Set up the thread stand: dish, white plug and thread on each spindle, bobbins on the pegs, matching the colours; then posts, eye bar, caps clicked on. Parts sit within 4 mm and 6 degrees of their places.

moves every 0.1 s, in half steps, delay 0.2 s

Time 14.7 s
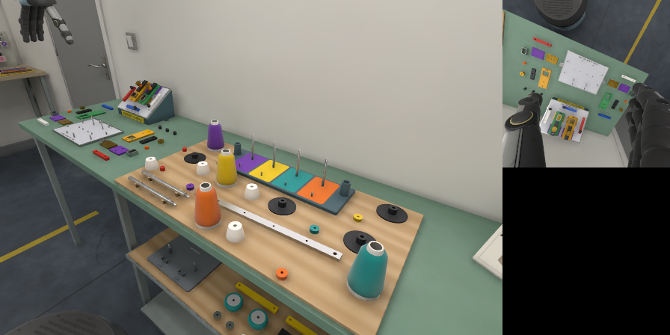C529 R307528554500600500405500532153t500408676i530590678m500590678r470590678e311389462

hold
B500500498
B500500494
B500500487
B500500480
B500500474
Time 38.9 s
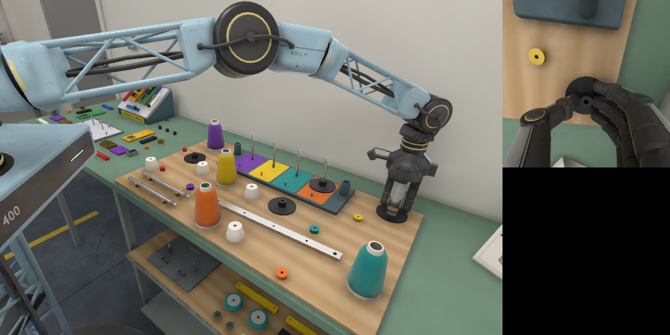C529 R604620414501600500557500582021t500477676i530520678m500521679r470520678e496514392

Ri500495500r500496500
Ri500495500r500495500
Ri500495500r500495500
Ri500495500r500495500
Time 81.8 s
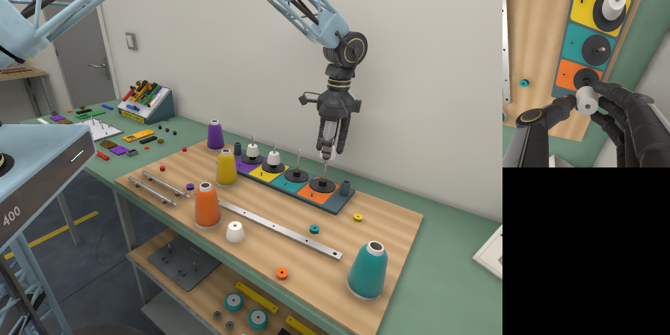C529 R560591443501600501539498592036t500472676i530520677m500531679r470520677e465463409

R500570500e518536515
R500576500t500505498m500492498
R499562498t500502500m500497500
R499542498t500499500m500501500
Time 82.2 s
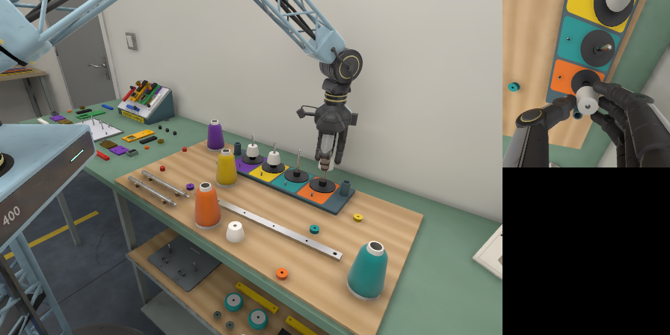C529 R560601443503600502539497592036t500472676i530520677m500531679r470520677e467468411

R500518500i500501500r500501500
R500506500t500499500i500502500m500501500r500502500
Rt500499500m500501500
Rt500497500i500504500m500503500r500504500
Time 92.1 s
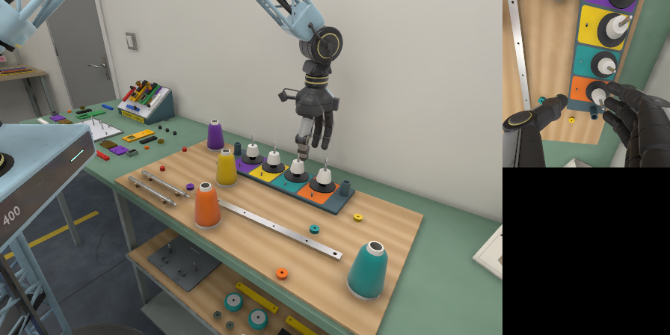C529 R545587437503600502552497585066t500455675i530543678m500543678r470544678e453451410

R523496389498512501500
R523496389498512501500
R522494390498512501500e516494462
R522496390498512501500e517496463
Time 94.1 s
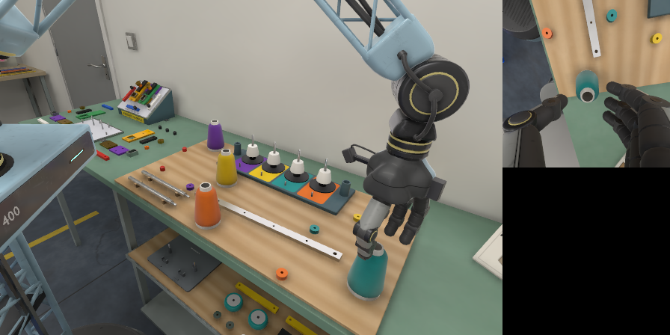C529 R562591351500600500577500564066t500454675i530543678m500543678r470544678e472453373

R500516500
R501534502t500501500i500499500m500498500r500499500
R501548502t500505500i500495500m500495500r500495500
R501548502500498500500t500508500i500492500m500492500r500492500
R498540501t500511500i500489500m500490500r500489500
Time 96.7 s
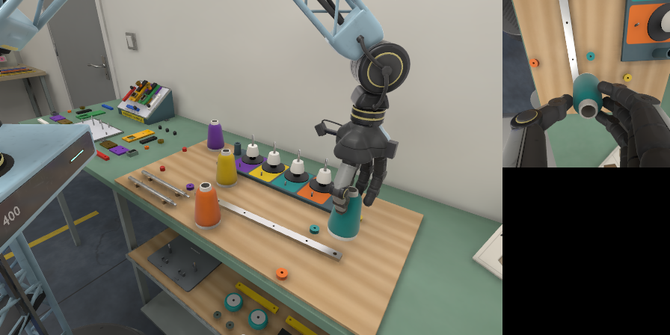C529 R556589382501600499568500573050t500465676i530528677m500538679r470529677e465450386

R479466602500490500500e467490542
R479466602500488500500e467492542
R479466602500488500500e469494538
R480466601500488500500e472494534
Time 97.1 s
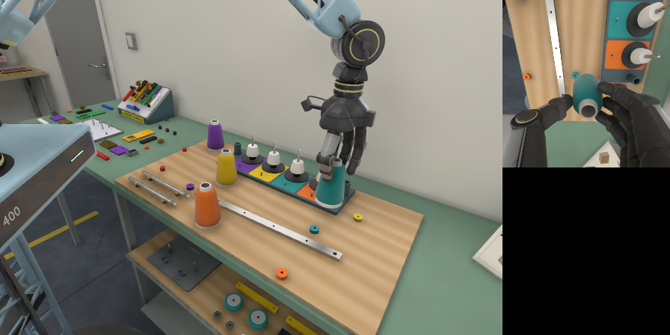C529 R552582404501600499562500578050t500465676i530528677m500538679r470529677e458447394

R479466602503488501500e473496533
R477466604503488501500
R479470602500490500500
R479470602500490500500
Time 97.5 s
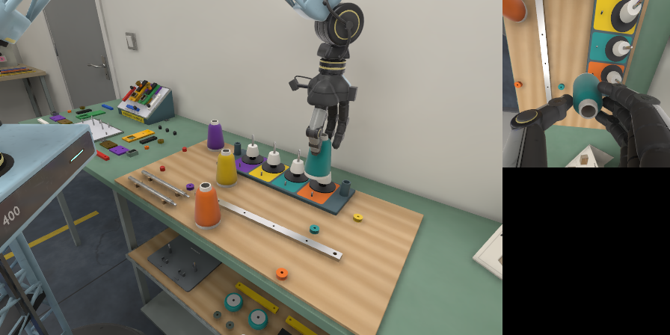C529 R547575425501600500555500583050t500465676i530528677m500538679r470529677e452446402

R480476604500488500500
R480484601500488500500
R483502583500490500500
R487520562503494501500
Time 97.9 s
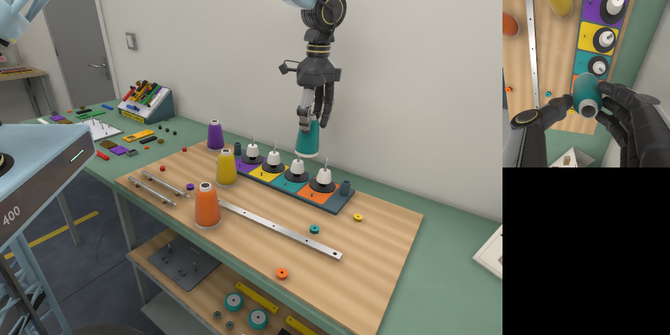C529 R543570447501600499548500587050t500465676i530528677m500538679r470529677e448446409

R492552533e510528527
R497580511
R500590500500500500500
R501584497
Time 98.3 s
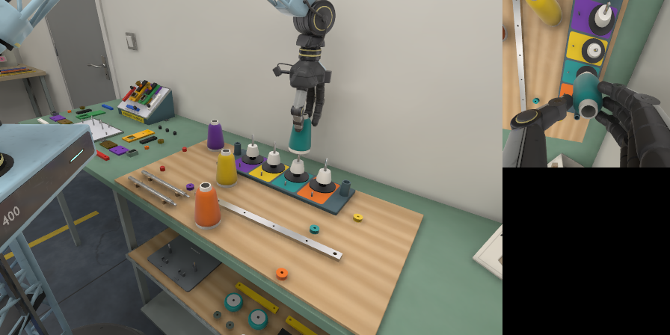C529 R541576458500600500545500589050t500465676i530528677m500538679r470529677e448451415

R500568496
R501556497t500506499m500490498
R499542498t500502500m500497500
R499530498t500499500m500501500
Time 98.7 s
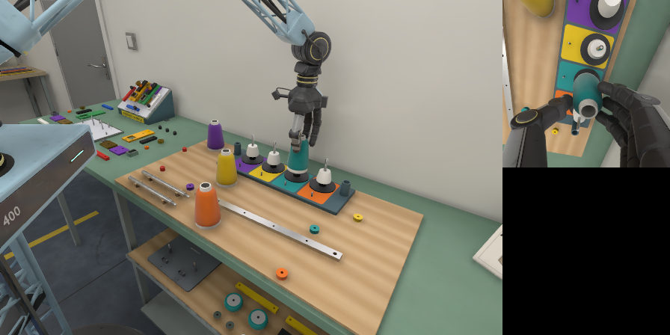C529 R541593458500600500545500589050t500465676i530528677m500538679r470529677e453459419

R499514498i500501500r500501500
R500504500t500499500i500502500m500501500r500502500
Rt500499500m500501500
Rt500497500i500504500m500503500r500504500
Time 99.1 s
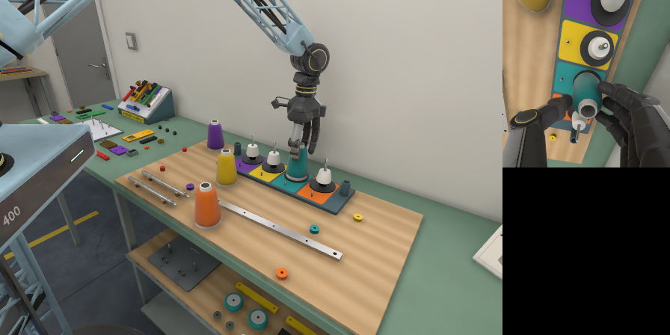C529 R541598457500600500545500589053t500463676i530528677m500540679r470529677e455462420

Rt500493499i500509500m500506499r500509500
Rt500492499i500511500r500510500
Rt500495500i500509501m500502500r500508501
Rm500499500
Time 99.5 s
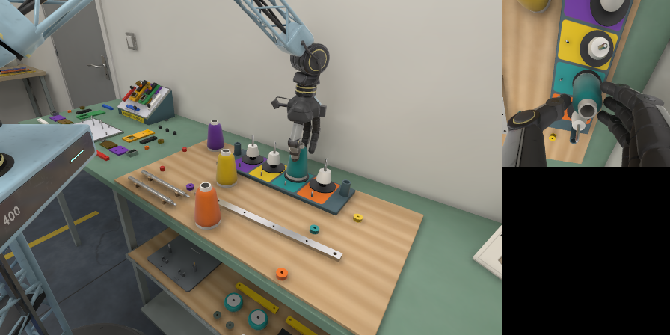C529 R541598458500600500545500589062t500459676i530535677m500544679r470535677e455462420

R499496498t500498501i500504501m500499500r500504501
R494472499t500498500i500503500r500503500
R486446499500498500500
R457432496500496500500e452446487
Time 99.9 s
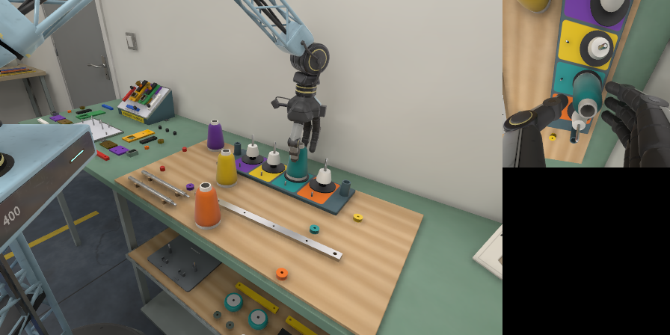C529 R541598457500600500545500589067t500455676i530542678m500544678r470542678e455462420

R425442492500492500500
R400466491500490500500
R392490489500490500500
R389506488498490501500
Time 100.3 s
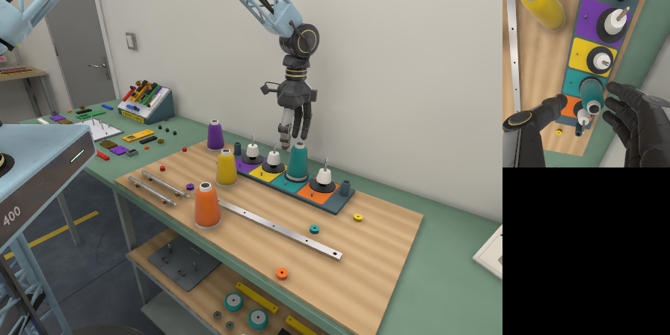C529 R530586457501600501541499591068t500454676i530544678m500544678r470544678e446451417

R388508489498490501500
R388506489498490501500e440460490
R388506487498490501500e443462491
R392510489498490501500e449468489
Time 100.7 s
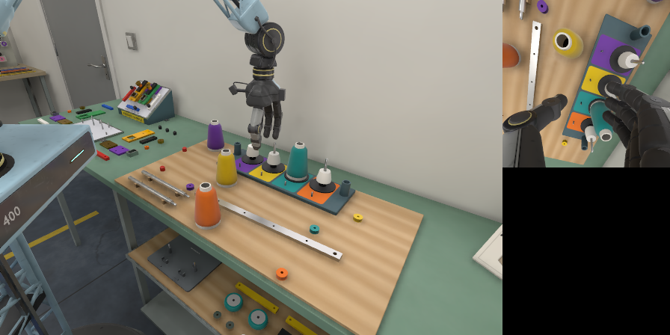C529 R507587455501600500535499594068t500454676i530544678m500544678r470544678e434440413

R400512491499490503500e458474489
R426518494499492503500
R455520495
R480514498
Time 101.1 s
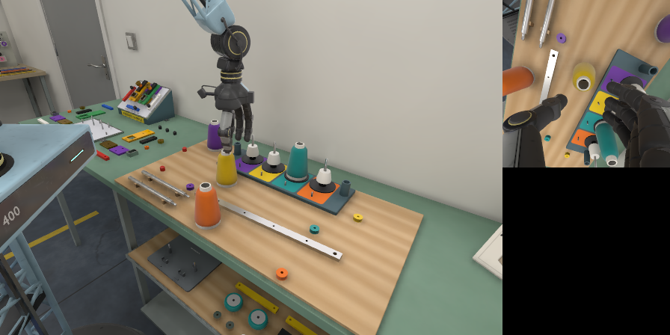C529 R486589453501600500528499596068t500454676i530544678m500544678r470544678e423433411

R494504499
hold
hold
R501518502500498500500
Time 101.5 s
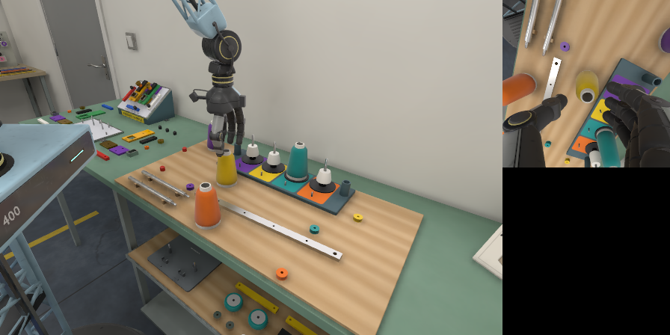C529 R482591452501600500527500596068t500454676i530544678m500544678r470544678e421433411

R501536502t500502500i500498500m500498500r500498500
R503548501t500505500i500495500m500494500r500495500
R502548499t500508500i500491500m500491500r500491500
R499540498t500511500i500489500m500489500r500489500
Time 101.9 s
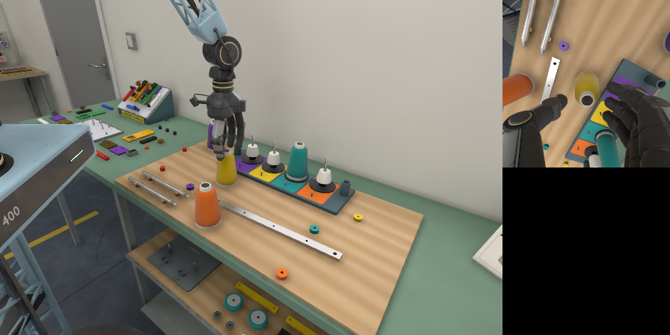C529 R482596453501600500526500596066t500454676i530543678m500543678r470543678e423434413

R499530498t500512500i500489500m500489500r500489500
R500516500t500512500i500494500m500500499r500494500
Rt500499500i500495500m500501499r500495500
Rt500502499i500499499m500496499r500499499
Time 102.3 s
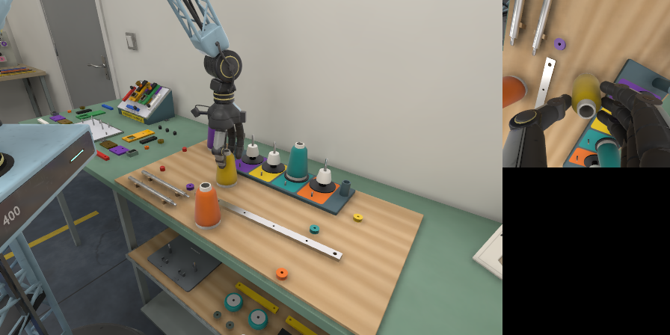C529 R482603453501600500526500596050t500463676i530531678m500536679r470531678e427439416

Rt500504498i500498499m500492499r500498499
Rt500509498i500497499m500492499r500498499
Rt500510498r500497499
Rm500492499
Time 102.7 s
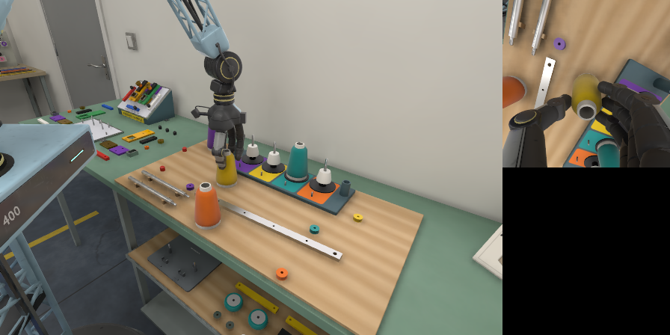C529 R482604453501600500526500596051t500463676i530528677m500537678r470528677e428439417

hold
hold
R504474502
R510444505
R527416514
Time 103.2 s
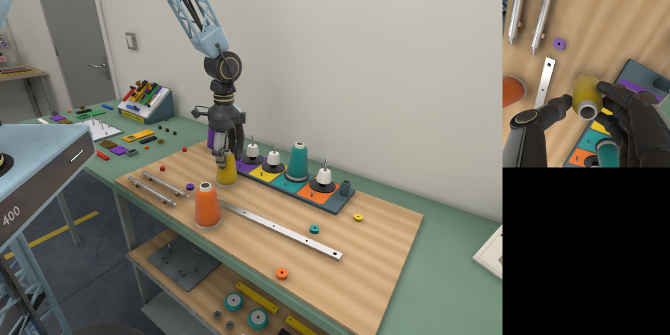C529 R482604453501600500526500596050t500465676i530526677m500538678r470526677e428439416

R547408523i500499500m500489498e478478480
R567414532
R575426538
R584436540
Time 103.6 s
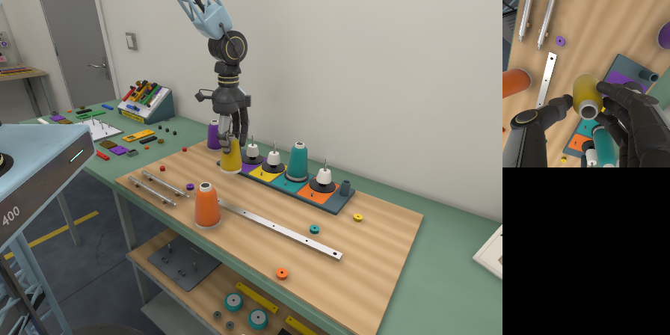C529 R488589455501600500526500596050t500465676i530526677m500538679r470525677e423434412

R590444543
R592452547
R589462546
R578480539e538540528
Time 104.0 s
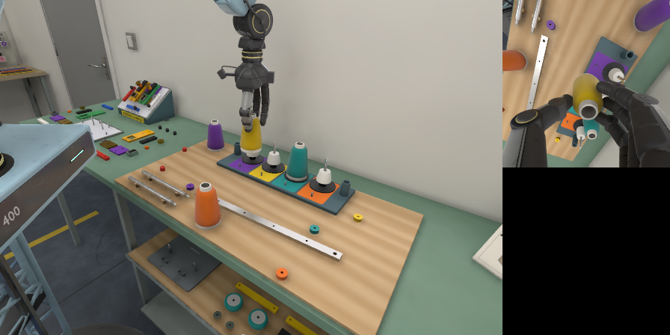C529 R504575463500600500526500596050t500465676i530526677m500538679r470525677e427436413

R563504529
R535544518
R513576506
R500592500
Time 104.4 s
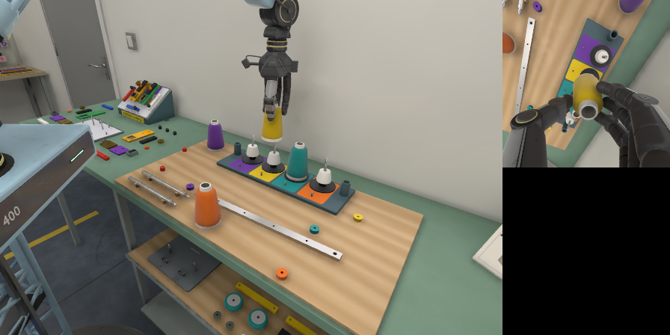C529 R521571471500600499526501596050t500465676i530526677m500538679r470525677e436445418

R499588498
R499574498
R499558498t500506499m500492499
R497542499t500502500m500497500e507520515
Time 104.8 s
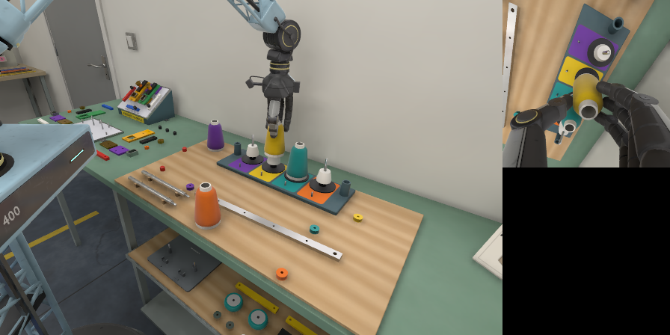C529 R523588473500600500526500596050t500465676i530526677m500538679r470525677e442453422

R497532499t500499500i500501500m500501500
R500518500r500501500
Rt500499500i500502500m500501500r500502500
Rt500499500m500501500
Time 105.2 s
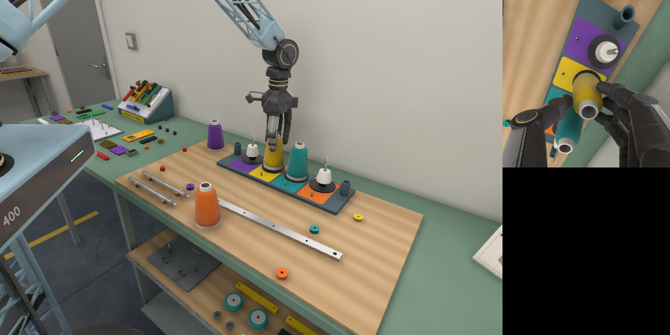C529 R522598473500600500526500596052t500464676i530526677m500539679r470525677e445457425

Rt500497500i500504500m500503500r500504500
Rt500493500i500509501m500506500r500510501
Rt500491500i500513501m500506500r500513501
Rt500494500i500511500m500503499r500511501
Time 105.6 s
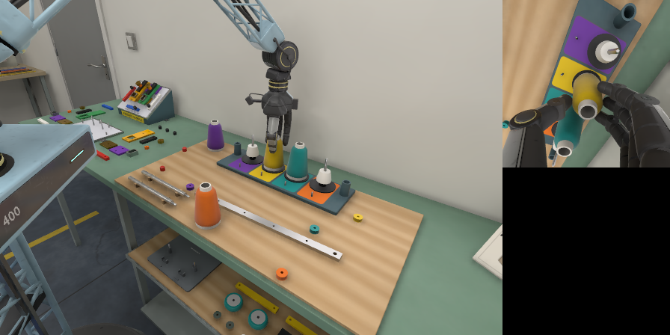C529 R523599472501600500526500596055t500463676i530528677m500541679r470528677e445458425

Rt500498500i500507500m500500499
R496496500t500499500r500504500
R486480508500498500500t500498500i500503500m500501500r500504500
R473462521500496500500m500501500
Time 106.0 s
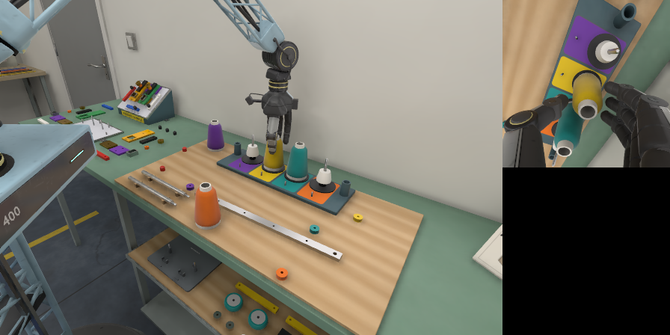C529 R523599472501600500526500596067t500456676i530541678m500545678r470540678e445458425

R450458540500492500500i500502500m500499500
R429466556500488500500
R418478565500486500500
R416484566500488500500
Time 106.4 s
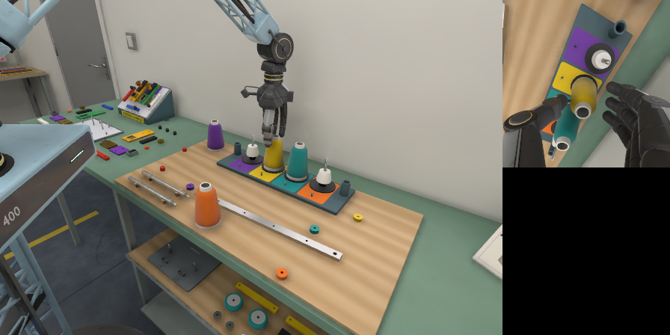C529 R517593477501600500524500597068t500454676i530543678m500546678r470544678e440454425

R416492566500488500500e451494528
R415494569500488500500
R414496567500486500500
R416498566500486500500
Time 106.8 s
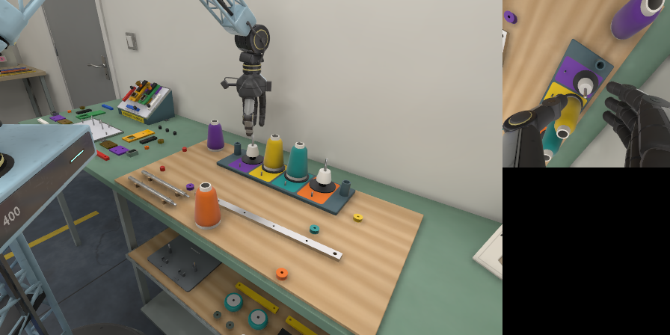C529 R500589490501600500515500599067t500454676i530544678m500545678r470544678e430451429

R416498566501486502500
R416500566501488502500
R421502563500488500500
R427504557500488500500
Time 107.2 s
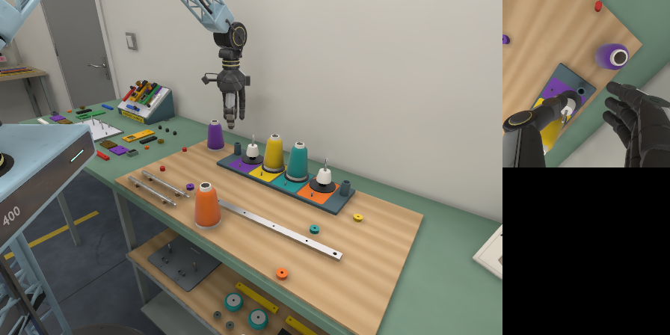C529 R483589504501600500505500600067t500454676i530544678m500544678r470544678e422451434

R445510544e473514524
R465512527500496500500
R486510511500498500500
hold
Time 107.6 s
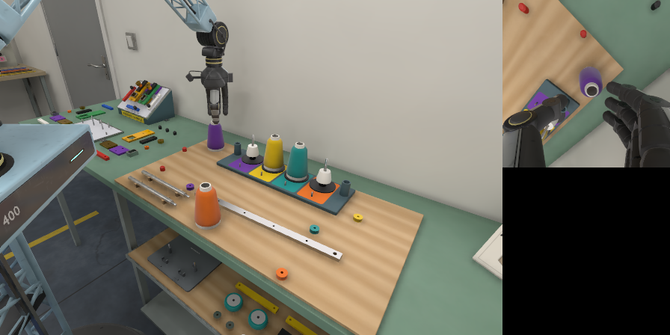C529 R468590516501600500497500600067t500454676i530544678m500544678r470544678e415452439

hold
hold
R499516498501498502500
R501534497t500502500i500498500m500498500r500499500
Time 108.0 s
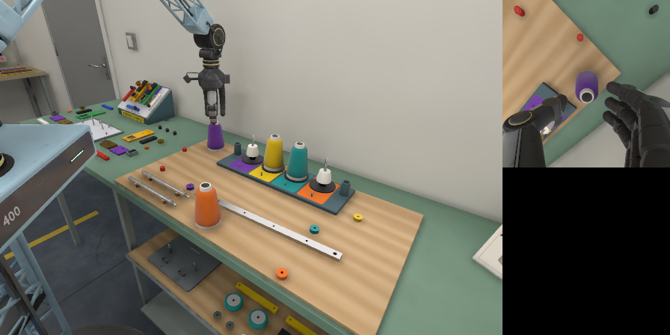C529 R466591518501600500496500600067t500454676i530544678m500544678r470544678e414454440

R502546499t500505500i500495500m500495500r500495500
R500546500t500509500i500492500m500492500r500492500
R499540498t500511500i500490500m500490500r500489500
R502530499t500512500i500489500m500489500r500489500
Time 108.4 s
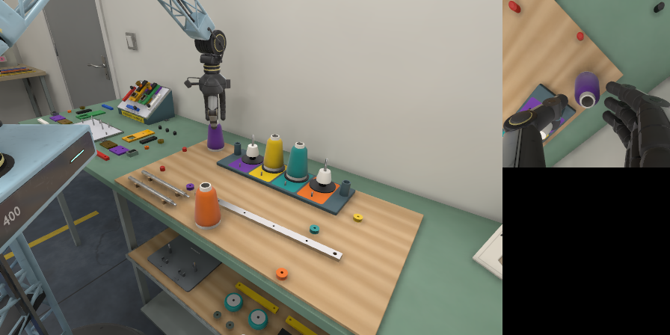C529 R467597518500600500495500600064t500456676i530542678m500543678r470543678e416456442

R500516500t500511500i500489500m500501500r500489500
R499508498t500502499i500501500m500498499r500502500
Rt500503499i500503500m500495499r500503500
Rt500505498i500502499m500491499r500503499
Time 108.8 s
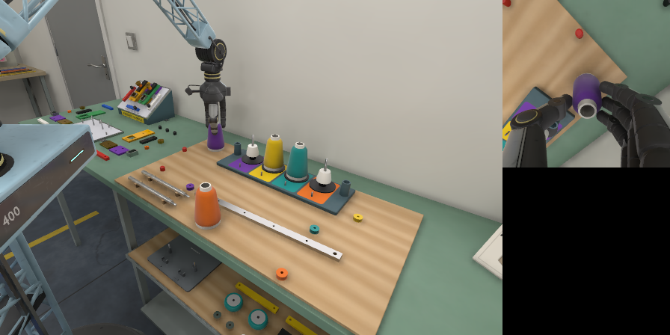C529 R467602518500600501495499600050t500465676i530529678m500538678r470530678e417459444

Ri500500499m500492499
Rt500508498i500497499m500490499r500497499
hold
Rr500498500
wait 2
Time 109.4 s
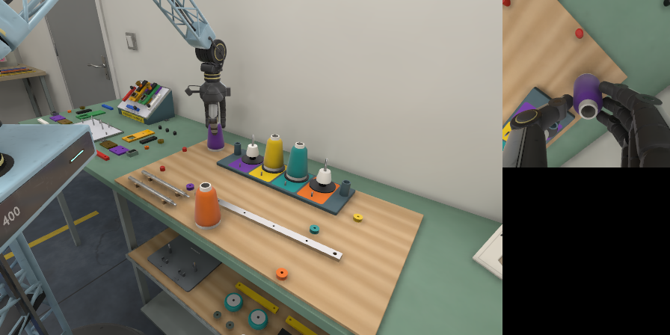C529 R467603518500600501495499600050t500466675i530529677m500538678r470530677e417459444

R502476496
R511444491
R529416478500502500500e495458465
R545406463500504500500e500452458
R560414449
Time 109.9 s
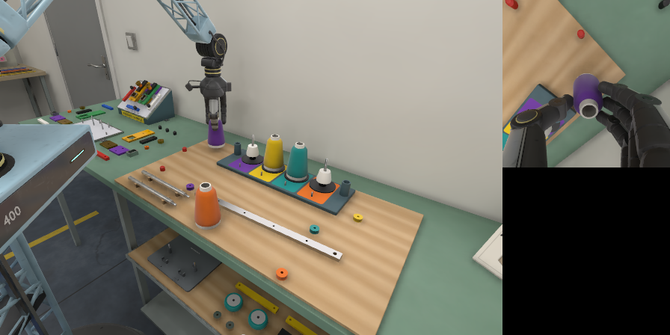C529 R468596517500600501495499600050t500466675i530529677m500539678r470530677e417456442

R570424443498504501500
R576436437498506501500
R579444437500506500500
R583452432500506500500
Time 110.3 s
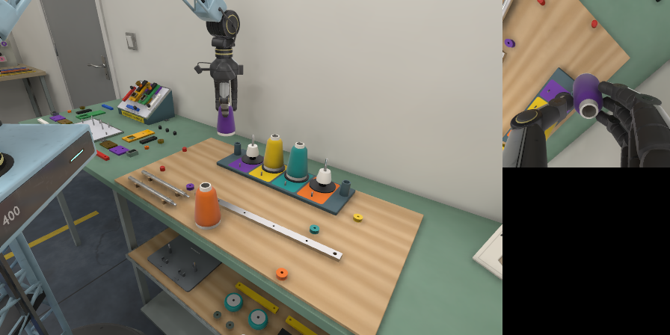C529 R481579506500600500499500600050t500466675i530529677m500539678r470530677e419447432

R583458432500506500500
R576476437500506500500
R563498449e523504488
R538538470497502499500e520518509
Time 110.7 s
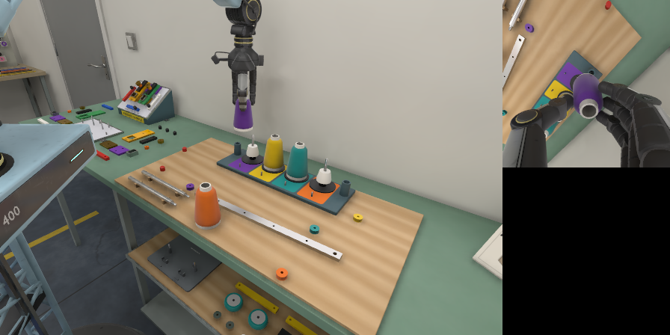C529 R497570492500600501503499600050t500466675i530529677m500539678r470530677e425442423

R514572489e521530522
R500592500e522536529
R498592501e522538529
R499578498e519532523
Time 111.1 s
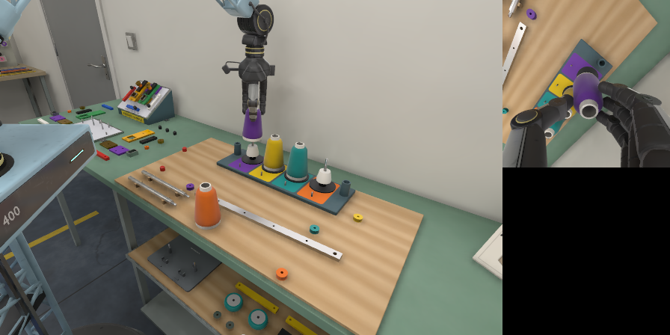C529 R504580487500600500504500600050t500466675i530529677m500539678r470530677e430445423

R499562498t500505499m500491498e516526518
R499544498t500502500m500497500e510520513
R499532498t500499500m500501500e508516509
R500516500i500501500r500501500e503508505
